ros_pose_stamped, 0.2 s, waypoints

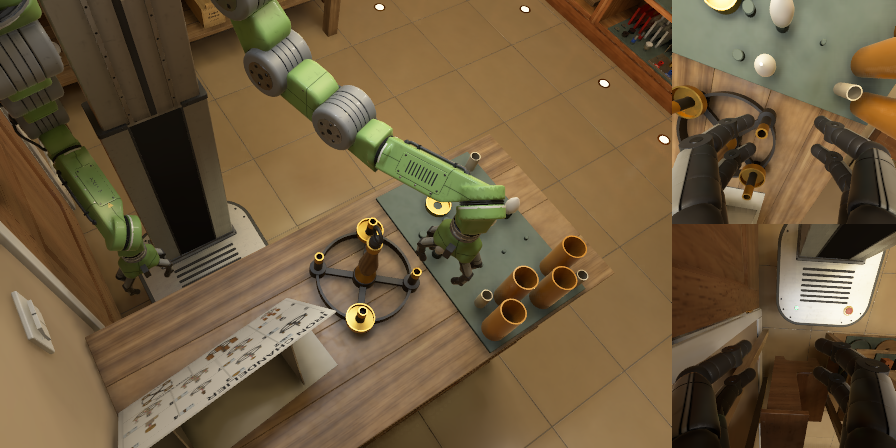R 172 -185 702, 0 0 -100, -8 100 0, 70, tips 18 -43 147, 18 43 147, -18 43 147, -18 -43 147. L 603 379 1002, 0 -1 -100, 94 33 0, 66, tips 19 41 147, 18 -41 146, -18 -41 146, -18 41 146. Base. Camera 834 -142 2029, -37 31 -88, 53 85 8
right_pose: {position: {x: 0.1720, y: -0.1847, z: 0.7018}, orientation: {x: -0.041, y: 0.999, z: -0.002, w: 0.001}}
right_gripper: {position: 0.0699}
right_thumb: {thumb_x: 0.0184, thumb_y: -0.0434, thumb_z: 0.1469}
right_index: {index_x: 0.0184, index_y: 0.0425, index_z: 0.1468}
right_middle: {middle_x: -0.0184, middle_y: 0.0425, middle_z: 0.1468}
right_ring: {ring_x: -0.0184, ring_y: -0.0425, ring_z: 0.1468}
left_pose: {position: {x: 0.6031, y: 0.3791, z: 1.0024}, orientation: {x: 0.579, y: 0.816, z: -0.002, w: 0.004}}
left_gripper: {position: 0.0658}
left_thumb: {thumb_x: 0.0186, thumb_y: 0.0410, thumb_z: 0.1467}
left_index: {index_x: 0.0184, index_y: -0.0408, index_z: 0.1464}
left_middle: {middle_x: -0.0184, middle_y: -0.0411, middle_z: 0.1463}
left_ring: {ring_x: -0.0184, ring_y: 0.0409, ring_z: 0.1464}
base: {forward: 0.0000, left: 0.0000, turn_left: 0.000}

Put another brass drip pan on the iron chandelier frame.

right_pose: {position: {x: 0.1723, y: -0.1847, z: 0.7018}, orientation: {x: -0.041, y: 0.999, z: -0.002, w: 0.001}}
right_gripper: {position: 0.0701}
right_thumb: {thumb_x: 0.0184, thumb_y: -0.0432, thumb_z: 0.1469}
right_index: {index_x: 0.0184, index_y: 0.0429, index_z: 0.1468}
right_middle: {middle_x: -0.0184, middle_y: 0.0429, middle_z: 0.1468}
right_ring: {ring_x: -0.0184, ring_y: -0.0429, ring_z: 0.1468}
left_pose: {position: {x: 0.5804, y: 0.4219, z: 1.0033}, orientation: {x: 0.513, y: 0.858, z: -0.003, w: 0.000}}
left_gripper: {position: 0.0659}
left_thumb: {thumb_x: 0.0185, thumb_y: 0.0407, thumb_z: 0.1469}
left_index: {index_x: 0.0184, index_y: -0.0406, index_z: 0.1471}
left_middle: {middle_x: -0.0184, middle_y: -0.0412, middle_z: 0.1462}
left_ring: {ring_x: -0.0184, ring_y: 0.0406, ring_z: 0.1472}
base: {forward: 0.0001, left: 0.0002, turn_left: 0.000}
